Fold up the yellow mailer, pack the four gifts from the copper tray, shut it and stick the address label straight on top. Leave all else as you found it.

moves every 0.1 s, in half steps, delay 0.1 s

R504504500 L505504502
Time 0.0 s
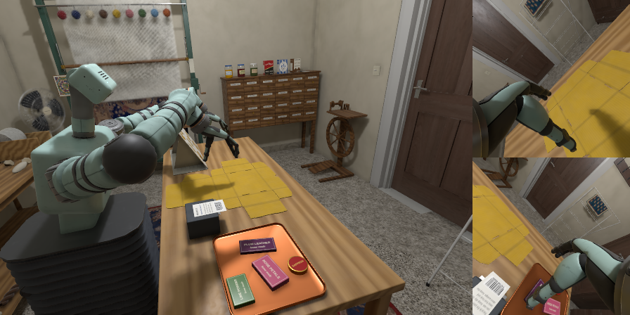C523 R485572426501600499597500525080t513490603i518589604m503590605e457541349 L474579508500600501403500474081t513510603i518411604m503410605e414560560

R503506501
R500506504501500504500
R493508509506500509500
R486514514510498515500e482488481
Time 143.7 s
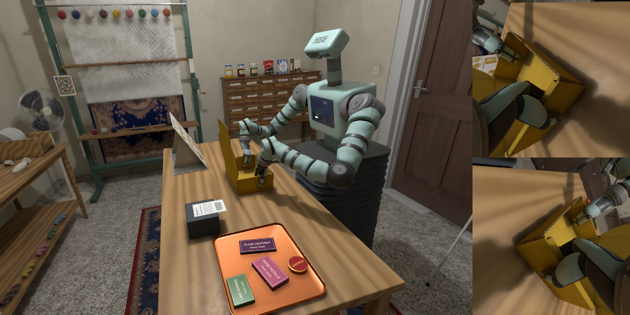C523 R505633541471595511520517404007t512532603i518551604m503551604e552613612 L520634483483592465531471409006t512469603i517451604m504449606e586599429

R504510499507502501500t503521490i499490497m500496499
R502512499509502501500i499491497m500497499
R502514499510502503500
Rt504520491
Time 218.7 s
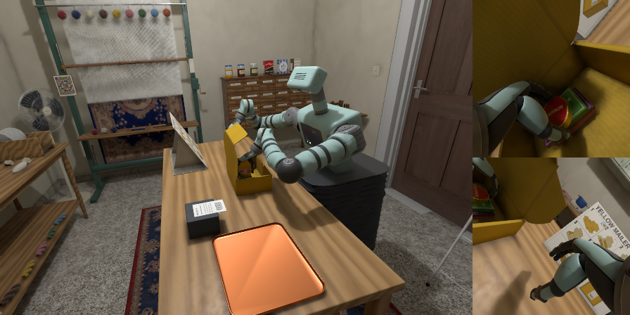C523 R494609574500600499411499455067t512500604i518579605m504580605e536608643 L506629509498600500598502520056t512497604i518428605m503429605e545598441

Lt500502500i500495500
hold
L504496499
L506476500
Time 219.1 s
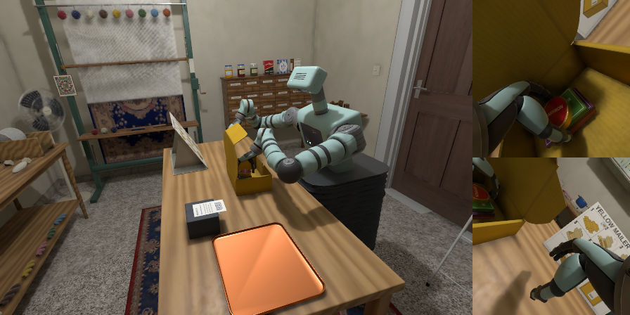C523 R494609574500600499411499455067t512500604i518579605m504580605e536608643 L506629509498600500598502520066t512500604i518422605m503422605e545598441

L511454500
L518436497
L527428487
L534440461
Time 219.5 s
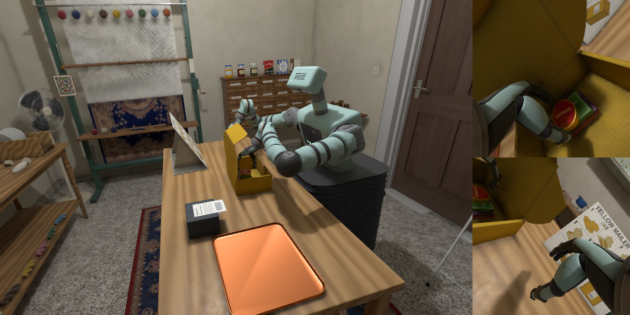C523 R494609574500600499411499455067t512500604i518579605m504580605e536608643 L508620508498600500598502520066t512500604i518422605m503422605e544589440

L539456437e536464440
L535474432
L528486441
L516496465
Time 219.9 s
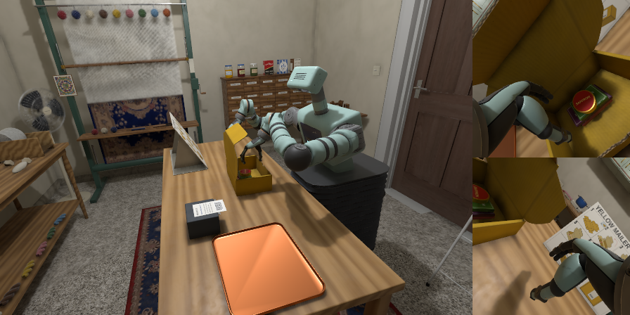C523 R494609574500600499411499455067t512500604i518579605m504580605e536608643 L515609497497600500598503520066t512500604i518422605m503422605e551581429

hold
L502502499
hold
hold
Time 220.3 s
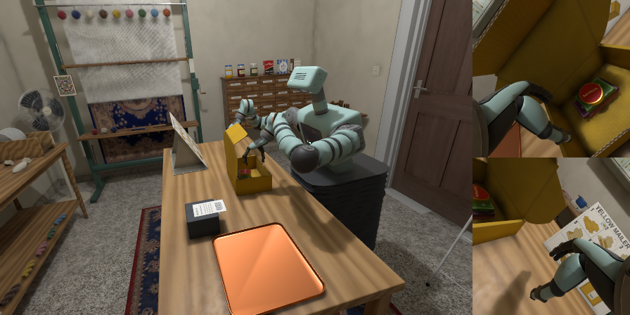C523 R494609574500600499411499455067t512500604i518579605m504580605e536608643 L517608493498600500598502520066t512500604i518422605m503422605e554580425

R502502499 L502504499
R502504499e500494496 Le503502503
Re507496491 Le508500503
Re511496489 Le514498503
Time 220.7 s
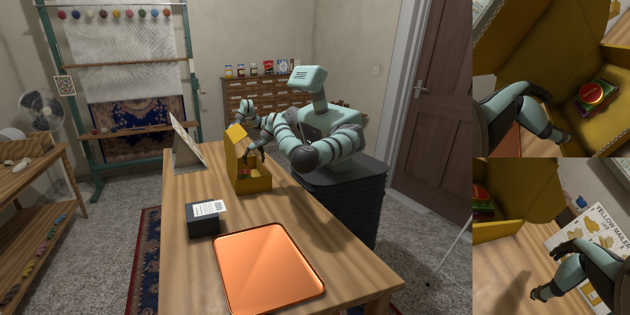C523 R493609574500600499411499455067t512500604i518579605m504580605e537608642 L516608493498600500598502520066t512500604i518422605m503422605e554581425

Re514498488 L504506500e516498502
R502506499e518496486 Le519498503
Re521494483 Le521496504
Re523494482 Le524494505
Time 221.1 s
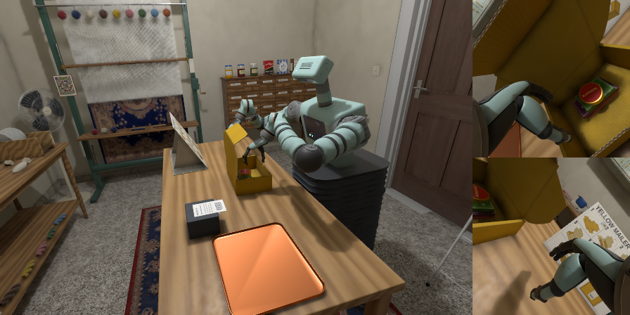C523 R494609574500600499411499455067t512500604i518579605m504580605e541609640 L517608493498600500598502520066t512500604i518422605m503422605e557580426

Re525492481 Le524492505
Re526488483 L502504499e525490507
R503502501e526486483 Le525488507
Re524484484 Le524484505
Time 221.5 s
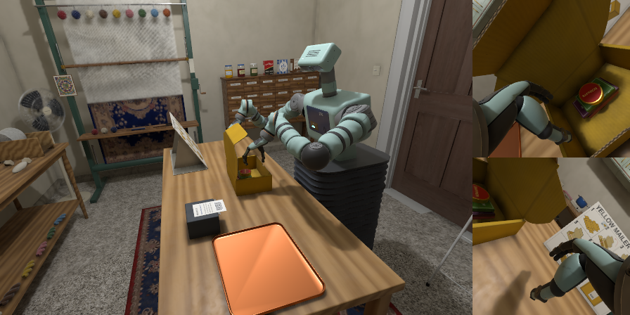C523 R494609574500600499411499455067t512500604i518579605m504580605e548608637 L516608493498600499598502520066t512500604i518422605m503422605e563579427

R502502499e520482485 L502502499e522482506
Re516482487 L502500499e517484506
R502500499e511484491 Le514484503
Re506486493 Le510486503
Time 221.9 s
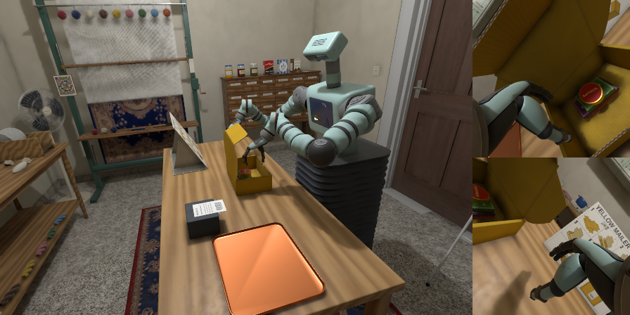C523 R494609574500600499411500455067t512500604i518579605m504580605e554606633 L517608493498600500598502520066t512500604i518422605m503422605e568577429

L502500499
hold
hold
hold
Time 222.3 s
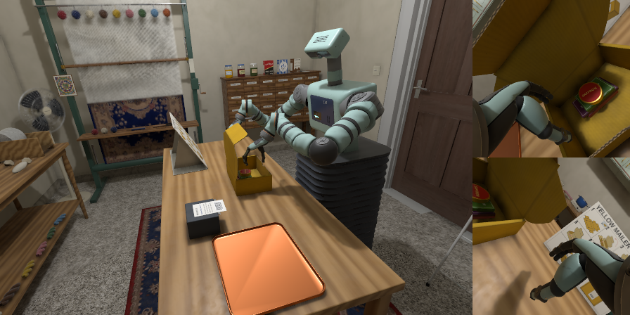C523 R494609574500600499411500455067t512500604i518579605m504580605e556605632 L517609493498600500598502520066t512500604i518422605m503422605e570576429

hold
R501494493503488507500t500501500i500499500m500499500 L500494494493512505500t500499500i500501500
R500488485506474515500i500498500m500498500 L497488486487526510500t500498500m500501500
R500486483507470517500 L496488484485532510500i500502500
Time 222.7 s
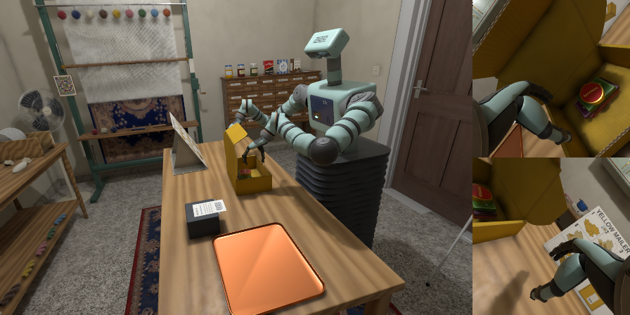C523 R493608573496600501414497449066t512500604i518579605m504579605e556605632 L516607492495600496599505513065t512500604i518422605m503422605e570576428

R500488483507468519500t500502500m500498500 L497488486485532510500i500501500
R500488483507468519500 L496490489485532510500t500498500i500501500m500501500
R500490485507468517500i500499500 L495490487485532510500i500501500
R501490487507468517500t500501500m500499500e497496493 L497490488483534511500m500502500
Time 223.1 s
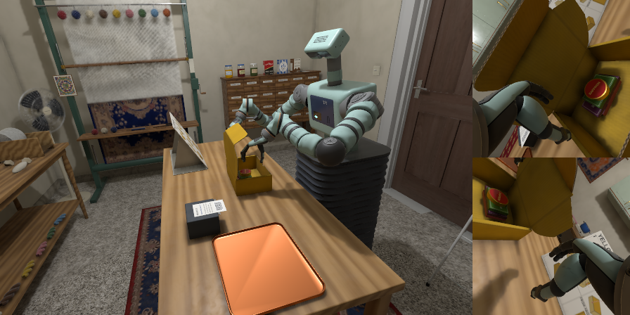C523 R492605570482598504430490429063t513501604i518577605m504577605e555605632 L514605489485598487598513487062t512498604i518423605m503423605e574575424

R501490487507468519500t500502500i500499500 L497490488483534511500t500498500m500501500
R501490487507468519500i500498500m500498500 L497492488485532510500i500502500m500502500
R502492488507470517500m500498500 L498494490485532510500i500501500m500500501
R500492489507470517500 L497492488485532510500i500502500m500501500
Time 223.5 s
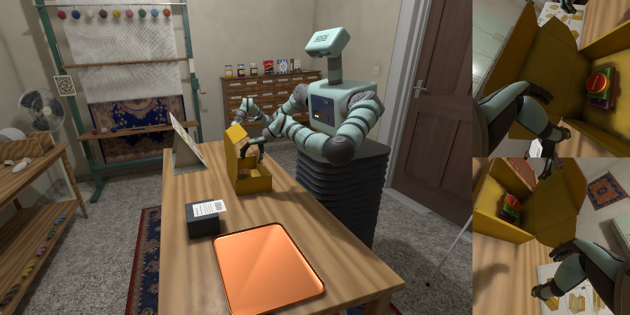C523 R492602567468595504451487414060t513503604i518576605m504576605e556605631 L513602486473594480590518461059t513496604i518425605m503425605e578572420

R498492490507468519500t500502500i500499500 L497492488485532510500t500498500i500501500
R500492489507468519500i500499500m500499500e491496495 L498494490485534510500t500499500m500502500
R502492488507468517500i500499500e491498493 L499494492483534511500t500499500i500501500
R502492488507468517500i500499500m500499500 L500494489483532511500t500499500
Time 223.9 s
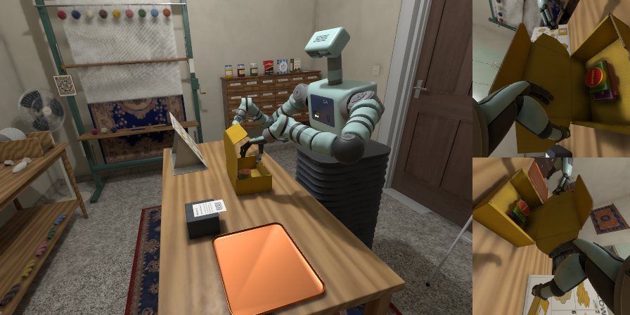C523 R491600564455589500475487404057t513504604i518575605m504575605e556605630 L511600484460589478576519437057t513495604i518426605m503426605e583570415

R501494491507468519500t500501500i500498500m500498500 L500494489485532510500
R499494492507468519500 L498494490485532510500i500501500m500501500
R499494492507470517500t500502500m500498500 L498494490485532510500t500499500m500501500
R501492491507470517500 L497494488485534510500i500502500
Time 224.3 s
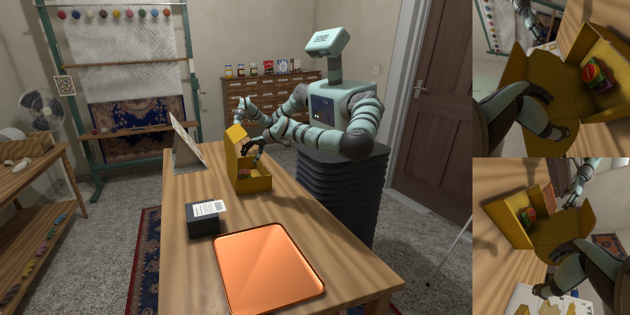C523 R490598562444583492501491400055t513505604i518573605m504573605e555605630 L510598482447582479556515419055t513495604i518427605m503427605e587566412

R501492491507468519500i500499500 L497494488485534510500t500499500i500501500
R501494491507468519500m500499500e484492492 L500494489483532511500t500498500i500501500m500501500
R499494492507468519500t500501500e483492490 L498494490483532511500i500501500m500502500
R499494492507468519500i500499500m500499500e480488493 L498496490485532510500t500495500i500503500
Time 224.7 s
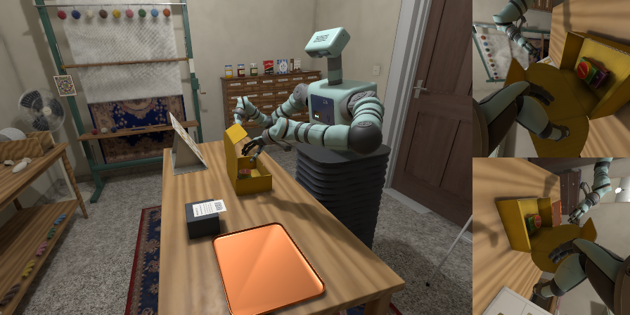C523 R489596559437575482526499403053t513506604i517572605m504572605e553604629 L509597479436575484533508406053t513493604i518428605m503428605e590560409

R498492490507468517500e478484494 L498496490485534510500t500499500i500502500
R499492492507470517500t500506500i500496500m500498500e478484494 L500496489483534511500i500501500m500501500
R499492492507470519500t500502500i500498500e480484493 L498494490483534511500t500500501m500501500
R501494491507468519500t500505500i500497500e477484492 L497494488483532511500m500501500
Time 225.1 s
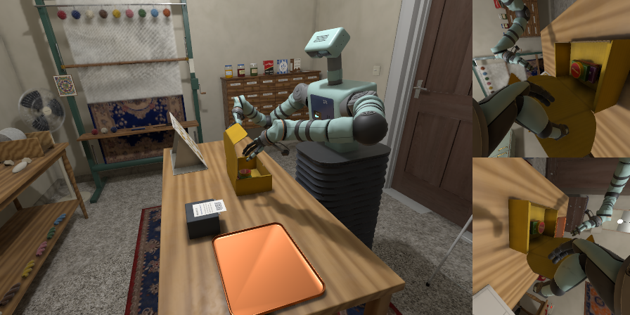C523 R488594557433568470548509413048t513509604i517570605m504571605e550603628 L508595477427568493507498400049t513491604i518430605m503429605e592552408

R498494490507468517500t500500501i500499500e477482490 L497492488483532511500t500499500i500501500
R498492490507468517500m500499500e475480491 L498494490483534511500t500495500i500503500m500501500
R498492490509468518500t500499500m499500500e475478491 L496492491485534510500t500500499i500502500m500502500
R498492490509470518500m500498500 L497494488485534510500t500498500i500502500
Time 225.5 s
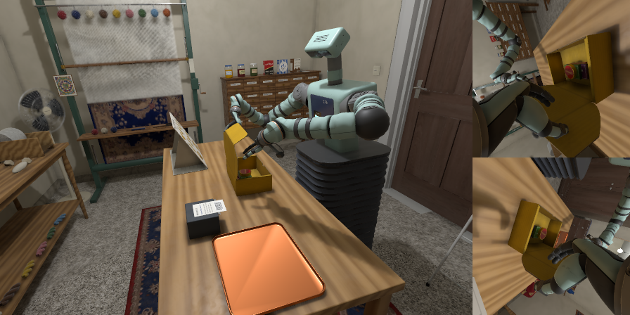C523 R488592554433561457566522428046t513510605i517568605m504570605e547600626 L506593475421561504484486402046t513489605i518432605m503430605e593548408

R498490490507470517500t500501499i500499500m500498500 L497492488483534511500t500501500m500502500
R497492488507468517500t500504500i500497500 L497492488483534511500
R496490489507468519500t500502500i500498500m500498500 L495492487483532511500
R496488489507470519500t500504500i500497500 L494492485485532510500t500499500m500501500
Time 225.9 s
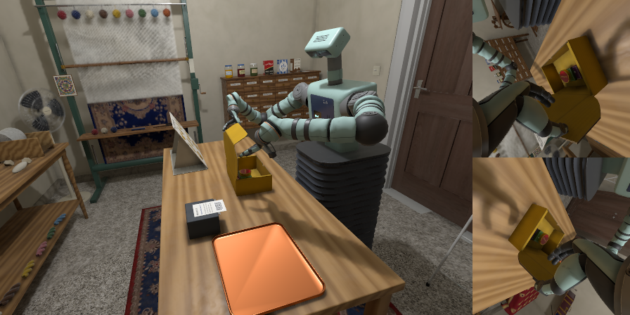C523 R487589551437555445577535447042t513512604i517567605m503568605e542597624 L505591472419556518461472412045t513489605i518433605m503432605e592552408

R497490486507470517500t500501500i500499500m500498500 L494492485485532510500t500498500i500501500m500502500
R497488486507470517500t500503500i500498500 L494490485483532511500t500496500i500503500
R497488488507472517500t500499500i501500500 L494488485483532511500t500498500i500502500
R498494494504484509500t500499500 L493490483485532510500t500497500i500502500m500502500e480488510
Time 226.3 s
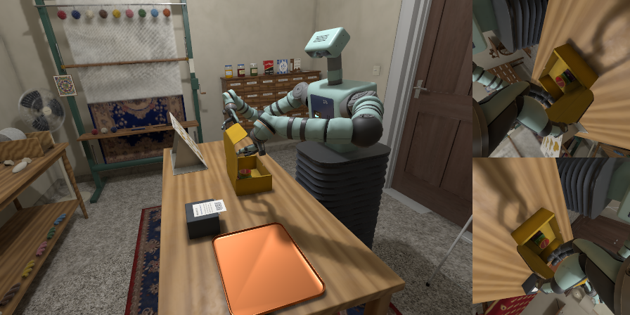C523 R486586548445551434582548468038t513514604i517565605m503566605e538592621 L503588469421552532444458429041t513487605i517434605m504434605e590554409

L494490485487528510500t500500499i501500500m500501500
R503500501500500500500 L497492493491516506500t500500499i501500500
Ri499500500 L499498498496506501500t500501500
hold
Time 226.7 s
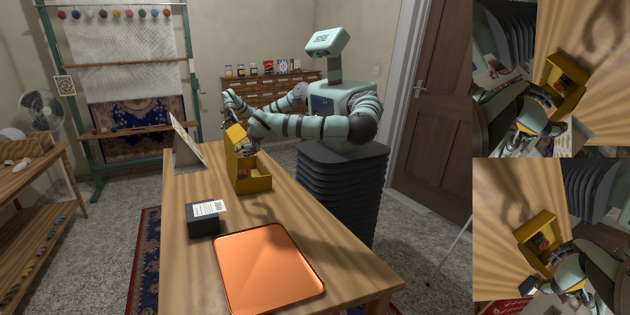C523 R485586547446550432582551473040t513513604i518565605m503566605e536591620 L502586467424550541435450443039t513486604i518435605m504435605e587552410

Li499500500
hold
Le497524503
Le494554507
Le491564510
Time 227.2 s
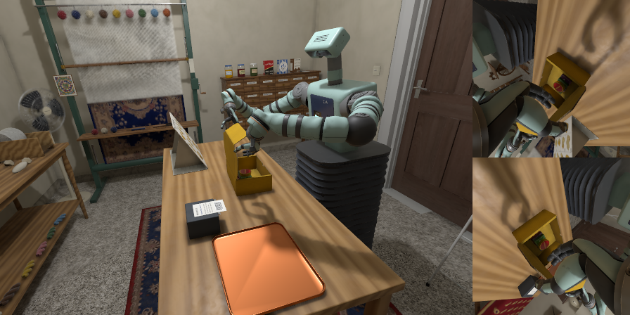C523 R485586547446550432582551473040t513513604i517565605m503566605e536591620 L502586467424550542435450443040t513487604i517435605m504435605e587555411

R502502499 Le487566516
Le486566523
Le484566530
L503502503e480564536
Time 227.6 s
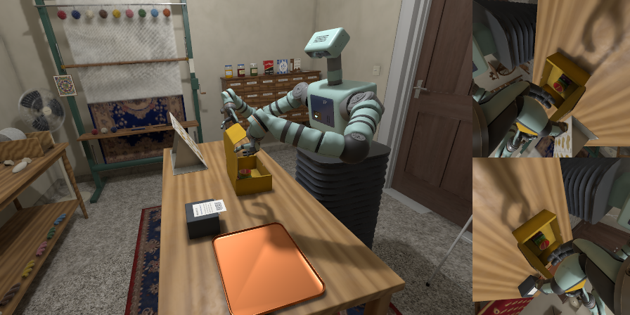C523 R485586547446550432582551473040t513513604i517565605m503566605e536591620 L502586467424550542435450443040t513487604i517435605m504435605e585570414

Le480552536
hold
hold
hold
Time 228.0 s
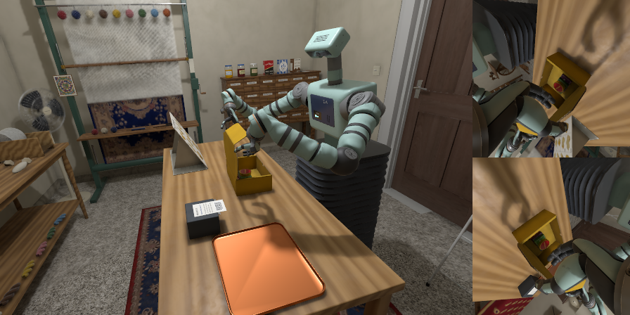C523 R485586547446550432582551473040t513513604i517565605m503566605e536591620 L502586467424550542435450443040t513487604i517435605m504435605e583582420

hold
R490514485 L483512511
R476526469e485508457 L466524522
R474528467499502498500 L461528522502498499500
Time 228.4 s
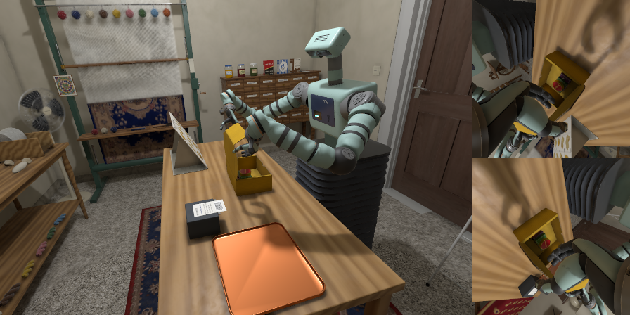C523 R483588545446550432582551473040t513513604i517565605m503566605e536591619 L499588469424550542435450443040t513487604i517435605m504435605e581582421

R479526474496504495500 L468526517504496499500
R488518486489510489500 L481518512511492496500
R496512495484514483500 L493512505520486490500
R502510499483516479500 L500510500525482488500
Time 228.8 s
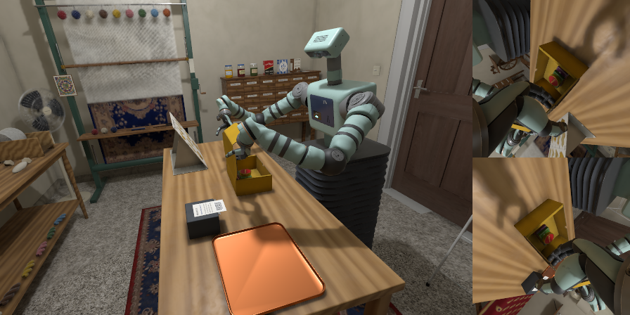C523 R479592540446550432583543466040t513513604i517565605m503566605e535594612 L493592472424550541436456437040t513487604i517435605m504435605e576585427

R503510503481518475500 L504510499527482487500
R504508505481520473500 L507510497529482486500
R504508505479518476500 L507508497529480486500
R507508506479518476500 L508508499529482486500
